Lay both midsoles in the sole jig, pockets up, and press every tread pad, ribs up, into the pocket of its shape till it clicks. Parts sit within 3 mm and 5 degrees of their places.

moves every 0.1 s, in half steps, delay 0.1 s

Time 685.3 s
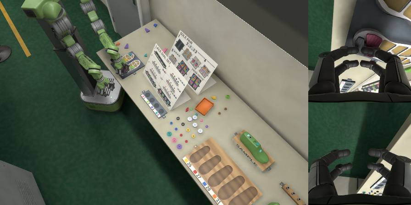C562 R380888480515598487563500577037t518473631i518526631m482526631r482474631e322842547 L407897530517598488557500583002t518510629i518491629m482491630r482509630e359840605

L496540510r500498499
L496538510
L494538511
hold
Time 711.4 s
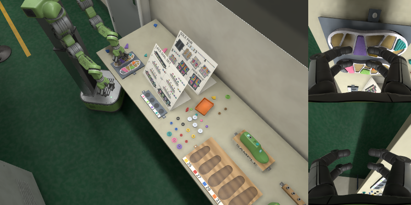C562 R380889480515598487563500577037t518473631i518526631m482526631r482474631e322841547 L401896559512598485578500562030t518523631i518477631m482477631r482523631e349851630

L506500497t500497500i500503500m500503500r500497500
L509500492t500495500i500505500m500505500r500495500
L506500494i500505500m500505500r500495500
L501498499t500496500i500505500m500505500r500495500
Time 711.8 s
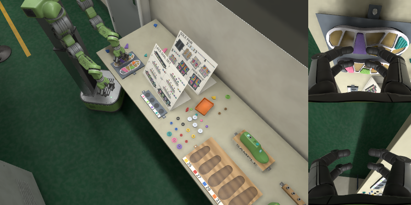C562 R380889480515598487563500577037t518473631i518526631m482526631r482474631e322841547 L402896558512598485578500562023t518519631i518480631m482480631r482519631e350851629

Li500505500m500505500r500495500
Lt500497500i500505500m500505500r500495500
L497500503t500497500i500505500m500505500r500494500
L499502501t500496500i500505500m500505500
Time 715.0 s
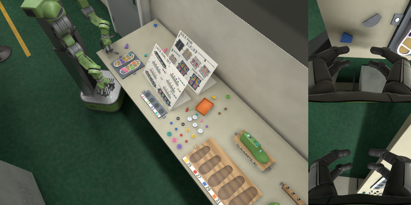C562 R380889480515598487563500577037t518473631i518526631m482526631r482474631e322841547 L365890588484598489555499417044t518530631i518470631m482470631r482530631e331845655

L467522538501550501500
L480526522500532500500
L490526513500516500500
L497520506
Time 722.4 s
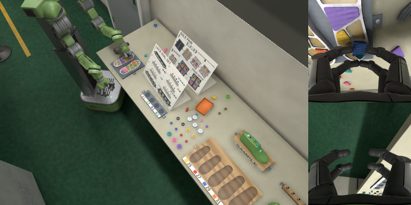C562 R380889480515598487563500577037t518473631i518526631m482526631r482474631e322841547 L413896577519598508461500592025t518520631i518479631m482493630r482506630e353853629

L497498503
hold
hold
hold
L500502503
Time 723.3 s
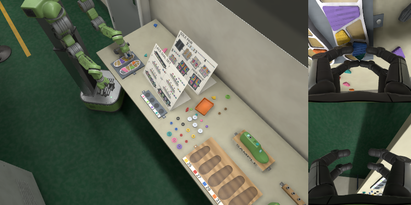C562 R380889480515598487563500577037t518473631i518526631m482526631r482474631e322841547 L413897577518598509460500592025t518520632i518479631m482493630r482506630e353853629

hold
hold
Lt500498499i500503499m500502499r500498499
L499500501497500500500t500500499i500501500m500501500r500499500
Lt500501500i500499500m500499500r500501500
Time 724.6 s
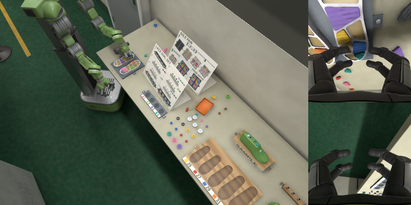C562 R380889480515598487563500577037t518473631i518526631m482526631r482474631e322841547 L413896577518598507460501592039t518526631i518471631m482475630r482524631e353853629

Lt500494500i500502500m500503500r500497500
L504498504i500505500m500505500r500495500
L508498506t500496500i500505500r500495500
L506498506t500498500i500505500m500505500r500495500
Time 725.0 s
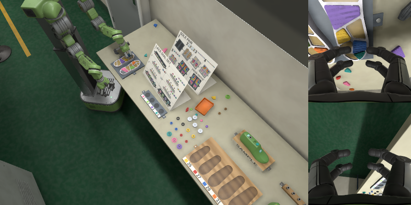C562 R380889480515598487563500577037t518473631i518526631m482526631r482474631e322841547 L414896577518598507460501592029t518521630i518475631m482478630r482522631e353853629

Li500505500m500505500r500495500
L500500503t500498500i500505500m500505500r500495500
Lt500498500i500505500m500505500r500495500
Lt500497500i500505500m500505500r500495500
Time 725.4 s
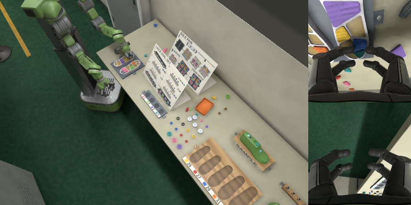C562 R380889480515598487563500577037t518473631i518526631m482526631r482474631e322841547 L415896578518598507460501592021t518519631i518481631m482484630r482516631e353853629

L499500501t500496500i500505500m500505500r500495500
L499506501t500496500i500505500m500505500r500496500
L497514503t500496500i500505500
L496520504t500496500i500504500
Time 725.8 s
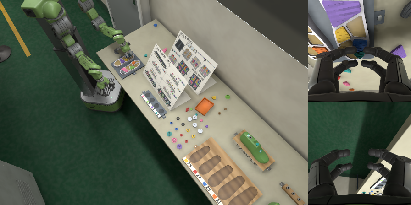C562 R380889480515598487563500577037t518473631i518526631m482526631r482474631e322841547 L415897578518598507460500592011t518514630i518487630m482489631r482511631e353853629

L496528504t500497501
L496536507t500502501i500499501m500501499r500499499
L494540508503500500500t500501501i500501501m500504498r500496498
L494540508
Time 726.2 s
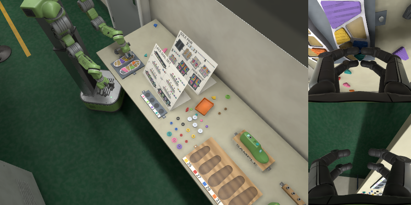C562 R380888481516598487563500577037t518473631i518526631m482526631r482474631e322841547 L415898577519598506460502592003t518510626i518491626m482491630r482510630e353854629

hold
hold
L493526510t500501505m500501500
L493514510t500505506i500496505m500496501r500504501
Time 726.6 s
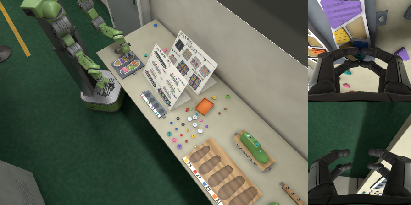C562 R380888480516598487563500577037t518473631i518526631m482526631r482474631e322841547 L415899577518598506460502592003t518510625i518491625m482493629r482507629e353854629

L494492508t500512505i500488505m500487501r500513501
L499470507t500517505i500483505m500481501r500518501
L513454504503498497500t500515503i500484503r500515501
L530456505501494499500t500507501
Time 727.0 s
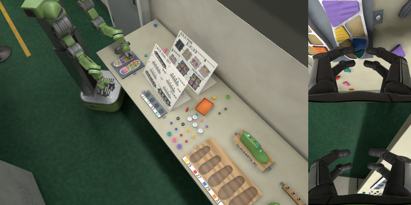C562 R380889480515598487563500577037t518473631i518526631m482526631r482474631e322841547 L415895578518598508460500592028t518523630i518479630m482479630r482521630e353853629

L559472506500488500500t500502500i500496500m500496500r500504500
L589488508500484500500
L610498510501482499500
L616504510500480497500
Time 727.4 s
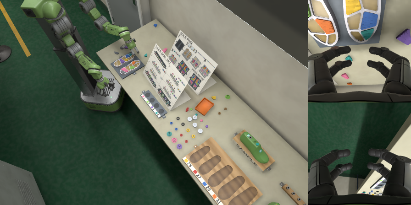C562 R380888480515598487563500577037t518473631i518526631m482526631r482474631e322841547 L430890580517598510451499587038t518527631i518473631m482473630r482527631e362849624

L605510510499480499500
L583516508499484499500
L551522506499490499500
L523526503
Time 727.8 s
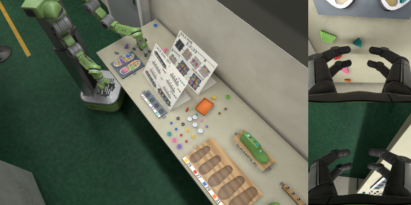C562 R380889480515598487563500577037t518473631i518526631m482526631r482474631e322841547 L452894581515598513440499580038t518527631i518473631m482473630r482527631e379841618

L508522503499498496500
L501512501
L497506503499500499500
hold
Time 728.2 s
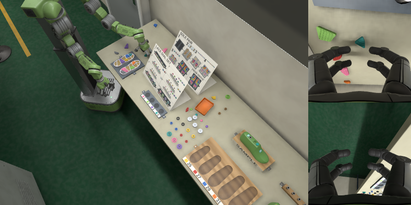C562 R380889480515598487563500577037t518473631i518526631m482526631r482474631e322841547 L453897581516598512439500579038t518527631i518473631m482473630r482527631e380841618

hold
L499498501
L499500501t500495500i500503500m500503500r500497500
L496510501t500492500i500505500m500505500r500495500
L496522501t500494500i500505500m500505500r500495500
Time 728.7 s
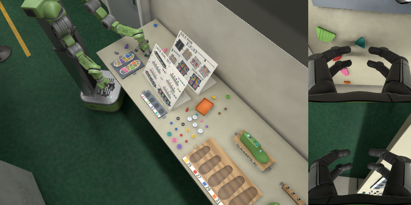C562 R380889480515598487563500577037t518473631i518526631m482526631r482474631e322841547 L453898581516598512439500579034t518524631i518474631m482475630r482525631e380841618

L497526503500502500500i500505500m500505500r500495500
L497524503i500505500m500505500r500495500
L497516503t500499500i500505500m500505500r500495500
L499506501t500498500i500505500m500505500r500495500
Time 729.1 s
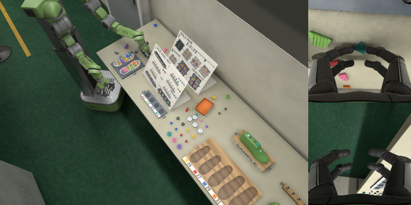C562 R380889480515598487563500577037t518473631i518526631m482526631r482474631e322841547 L452903581516598512440500580023t518520631i518481631m482481630r482519631e379842618

Lt500497500i500505500m500505500r500495500
Lt500501500i500501500m500505500r500495500
L497500503m500505500r500495500
Li500500499m500505500r500495500
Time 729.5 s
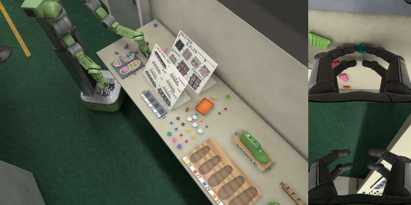C562 R380889480515598487563500577037t518473631i518526631m482526631r482474631e322841547 L452903581516598512440500580020t518520631i518483631m482487630r482513631e379842618

Lm500505500r500495500
Lm500505500r500495500
Lm500505500r500495500
Lt500497499i500501499m500501499r500499499
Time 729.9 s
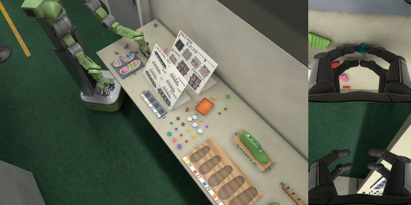C562 R380889480515598487563500577037t518473631i518526631m482526631r482474631e322841547 L452904581516598512440500580021t518520631i518483630m482493631r482507631e379842618

Lt500494499i500505499m500503498r500497498
Lt500497500i500500501m500501500r500499500
Lt500496499i500504498m500504498r500496498
Li500505497
hold
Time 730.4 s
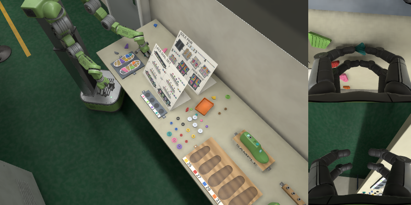C562 R380889480515598487563500577037t518473631i518526631m482526631r482474631e322841547 L452904581516598512440500580020t518518631i518482631m482494630r482506630e379842618

hold
L499490501i500505498
L499478501
L499458499500508500500
L497446494500520500500
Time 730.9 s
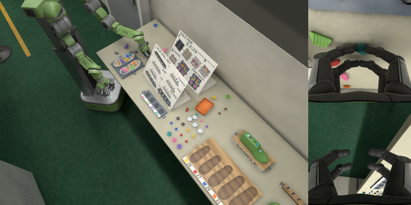C562 R380889480515598487563500577037t518473631i518526631m482526631r482474631e322841547 L452901581516598512440500580020t518518631i518482631m482494630r482506630e379842618

L494446486500538500500
L492456477500556500500
L489474472500572500500
L488490467500582500500
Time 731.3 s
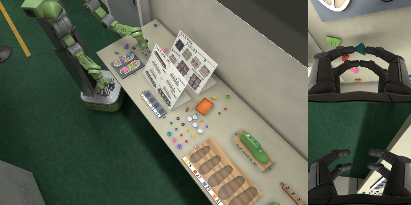C562 R380889480515598487563500577037t518473631i518526631m482526631r482474631e322841547 L452891578519598507463500593020t518518631i518482631m482494630r482506630e378841618

L485498464501586501500
L483498463500586500500
L479500464500586500500
L476500467500586500500
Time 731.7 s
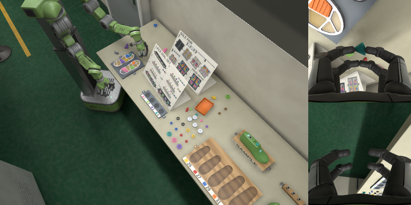C562 R380889480515598487563500577037t518473631i518526631m482526631r482474631e322841547 L448890568519598494533500594020t518518631i518482631m482494630r482506630e376842618

L473498467500586500500
L473498467499588501500
L471498470499588501500
L471498473500586500500
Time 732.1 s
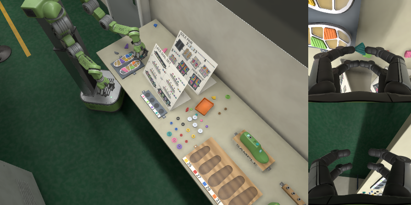C562 R380889480515598487563500577037t518473631i518526631m482526631r482474631e322841547 L443890561512598485578500562020t518518631i518482631m482494630r482506630e376841617

L469498474499586499500
L469498477497586500500
L469498480499586501500
L470500484500582500500
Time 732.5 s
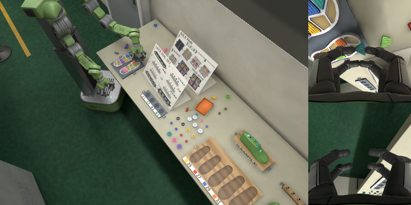C562 R380889480515598487563500577037t518473631i518526631m482526631r482474631e322841547 L437890555501598480600500502020t518518631i518482631m482494630r482506630e377839615

L473506487500572500500
L479512490500558500500
L486516494500538500500
L492518500499518499500
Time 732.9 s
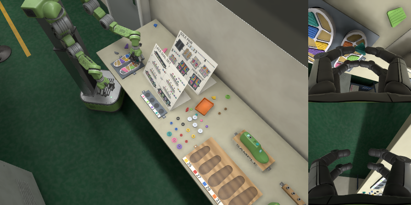C562 R380889480515598487563500577037t518473631i518526631m482526631r482474631e322841547 L431892552490598483587500451020t518518631i518482631m482494630r482506630e379836612

L496516504
L499510504500502500500
L500504503
hold
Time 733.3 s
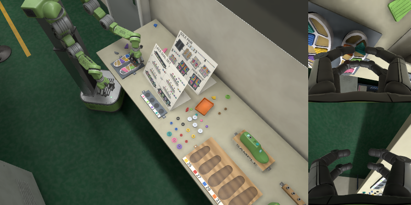C562 R380889480515598487563500577037t518473631i518526631m482526631r482474631e322841547 L430895551489598484582500443020t518518631i518482631m482494630r482506630e379836612

hold
hold
L501498501
L501500501499500499500
L501504501
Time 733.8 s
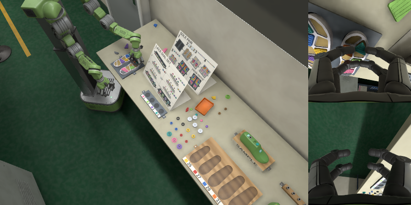C562 R380889480515598487563500577037t518473631i518526631m482526631r482474631e322841547 L431895551489598484582500443020t518518631i518482631m482494630r482506630e379836612

L500508503
L499506501
L499506501
hold
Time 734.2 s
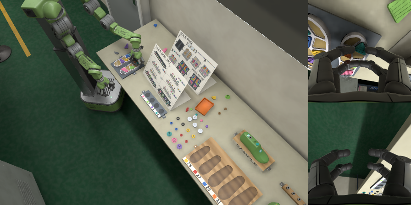C562 R380889480515598487563500577037t518473631i518526631m482526631r482474631e322841547 L431897551489598484582500443020t518518631i518482631m482494630r482506630e379836612

hold
hold
Lt500498499i500502499m500502499r500498499
Lt500500499i500501500m500501500r500499500
Lt500501500i500499500m500499500r500501500
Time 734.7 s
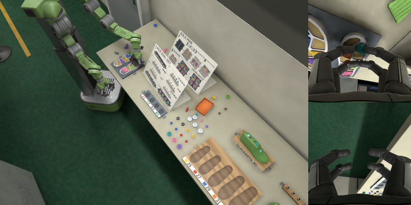C562 R380889480515598487563500577037t518473631i518526631m482526631r482474631e322841547 L431897551489598484582500443020t518518631i518482631m482494630r482506630e379836612

Lt500502500i500498500m500498500r500502500
L499492501t500503500i500496500m500496500r500504500
L499486501t500507500i500492500m500486500r500514500
Lt500504500i500494500r500514500
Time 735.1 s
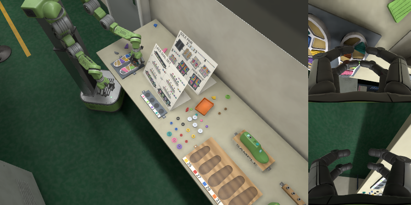C562 R380889480515598487563500577037t518473631i518526631m482526631r482474631e322841547 L431897551489598484582500443025t518521631i518480631m482490630r482510630e379836612

L497496503t500501500i500498500m500490500
Lt500498500i500502500
Lm500498500
L499498501t500493499i500503499m500503500r500497500
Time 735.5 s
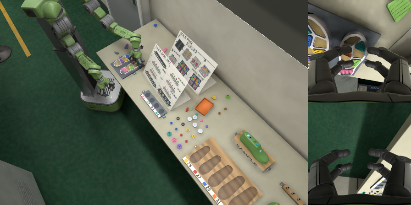C562 R380889480515598487563500577037t518473631i518526631m482526631r482474631e322841547 L431896551489598484582500443030t518523631i518477631m482479630r482522630e379836612

L496498496t500493500i500505500m500505500r500495500
L494498489501502501500t500496500i500505500
Lt500498500i500505500m500505500r500495500
L497498497t500498500i500505500m500505500r500495500
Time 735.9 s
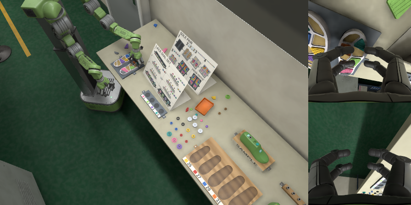C562 R380889480515598487563500577037t518473631i518526631m482526631r482474631e322841547 L431896549488598484582501443019t518516631i518481631m482483630r482518630e379835610

L497500503i500505500m500505500r500495500
Lt500497500i500505500m500505500r500495500
L500500503t500497500i500505500m500504500r500496500
L499500501t500496500i500504500r500497500
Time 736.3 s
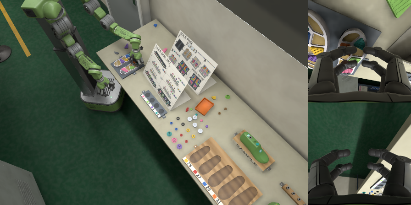C562 R380889480515598487563500577037t518473631i518526631m482526631r482474631e322841547 L430896549488598484582501443011t518514631i518487631m482489631r482512631e380835610

L499506501t500500499i500501500r500499500
L497512503t500499499i500504498m500504498r500496498
L496520504t500499500i500501500m500501500r500499500
L494528506t500499500i500502499m500502499r500498499
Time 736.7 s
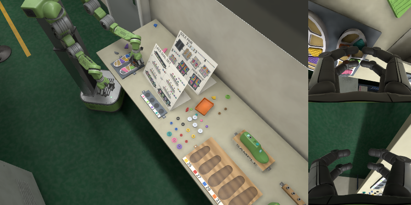C562 R380889480515598487563500577037t518473631i518526631m482526631r482474631e322841547 L431898549489598484582500443003t518511629i518492629m482492630r482508630e380835610

L494534508t500499501i500502500m500502499r500498499
L494540508
hold
L493538510499500504500
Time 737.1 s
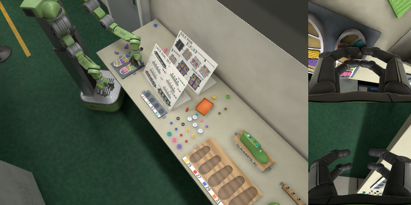C562 R379888480516598487563500577037t518473631i518526631m482526631r482474631e322841547 L431899549491598484582499443000t518509626i518493625m482493629r482507629e380835610

hold
hold
L491526511
L491514511t500505504i500496505m500496500r500504500
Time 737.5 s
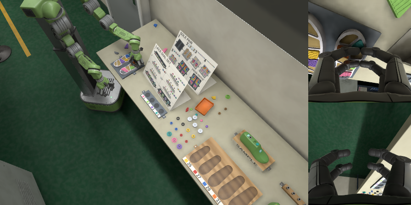C562 R380888480516598487563500577037t518473631i518526631m482526631r482474631e322841547 L431899549491598484582498443000t518509626i518493625m482493629r482507629e379835610

L493494510t500512505i500487505m500488501r500512501
L493472510t500516505i500480504m500482501r500517501
L491456517497496503500t500515504i500481503m500485501r500515501
L486452528499494501500i500490501
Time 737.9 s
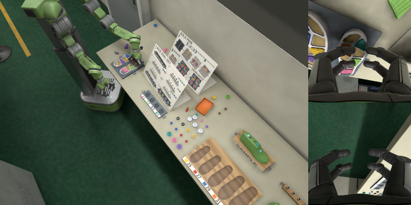C562 R381889480515598487563500577037t518473631i518526631m482526631r482474631e322841547 L430895550489598484582500443026t518522631i518480630m482480630r482520630e379836611

L473470552500490500500t500502500
L464486575500484500500r500501500
L457498596500478503500t500499499
L452500608500476503500
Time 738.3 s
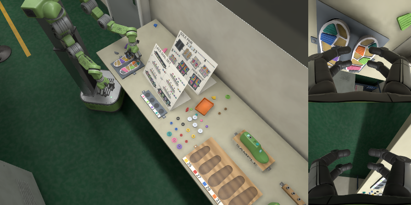C562 R380889480515598487563500577037t518473631i518526631m482526631r482474631e322841547 L424890562491598482587499451037t518526631i518474630m482474630r482526630e372841619

L448502615501476501500
L448502615501476501500
L449502614501476501500
L452506608501476501500
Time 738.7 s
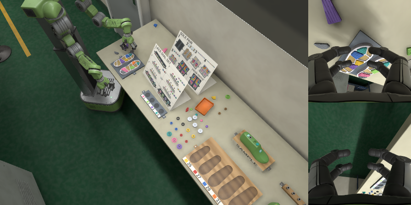C562 R380888480515598487563500577037t518473631i518526631m482526631r482474631e322841547 L414890586494598480595499468036t518526630i518474630m482474630r482526630e356849635

L457514593501480501500
L465522573501484501500
L481528546503490500500
L490530524
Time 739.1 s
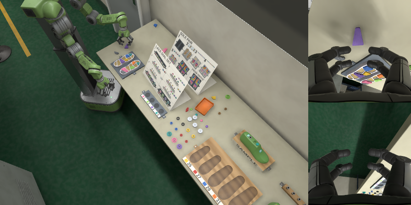C562 R380888480515598487563500577037t518473631i518526631m482526631r482474631e322841547 L406893604497598479598499482036t518526630i518474630m482474630r482526630e341852646

L497522508501498501500
L497514503
hold
hold
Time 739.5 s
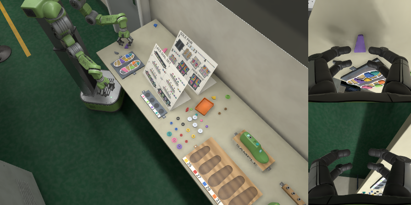C562 R380889480515598487563500577037t518473631i518526631m482526631r482474631e322841547 L405897606496598480599500483036t518526630i518474630m482474630r482526630e338853647

hold
L499512501t500495500i500505500m500505500r500495500
L500524500501498499500
L501528501501496499500i500505500m500505500r500495500
L500524500t500498500i500505500m500505500r500495500
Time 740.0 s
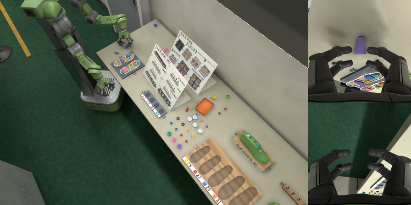C562 R380889480515598487563500577037t518473631i518526631m482526631r482474631e322841547 L405900606496598481599500483029t518522630i518477630m482477630r482523630e338854647

L499516501t500498500i500505500m500505500r500495500
L499508501t500498500i500505500m500505500r500495500
Lt500497500i500505500m500505500r500495500
Lt500496500i500505500m500505500r500495500
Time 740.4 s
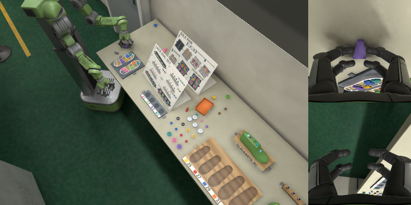C562 R380889480515598487563500577037t518473631i518526631m482526631r482474631e322841547 L406904606497598481599500485021t518520631i518483630m482483630r482517630e338855648

Lt500496500i500505500m500505500r500495500
Lt500501500i500500499m500505500r500495500
Li500500499m500505500r500495500
Lm500505500r500495500
